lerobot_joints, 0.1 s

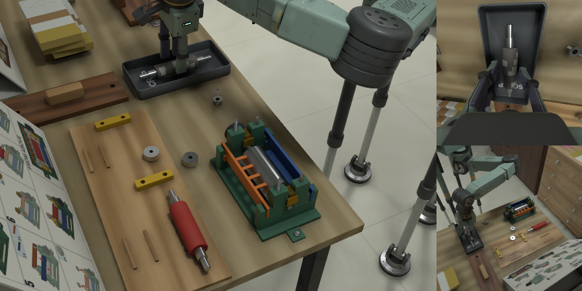R joints -17 104 82 108 71 86 -69, 576 -322 827, -5 -13 -99, 39 91 -14, 39. Torso joints 529. Camera 1224 328 1514, -54 -44 -72, -65 76 2
{"j1.pos": -17.1, "j2.pos": 104.0, "j3.pos": 81.6, "j4.pos": 108.0, "j5.pos": 71.5, "j6.pos": 86.0, "j7.pos": -69.4, "grip.pos": 33, "t1.pos": 528.6}

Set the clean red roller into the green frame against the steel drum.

{"j1.pos": -18.1, "j2.pos": 105.9, "j3.pos": 79.0, "j4.pos": 107.3, "j5.pos": 70.2, "j6.pos": 87.9, "j7.pos": -66.6, "grip.pos": 33, "t1.pos": 528.7}
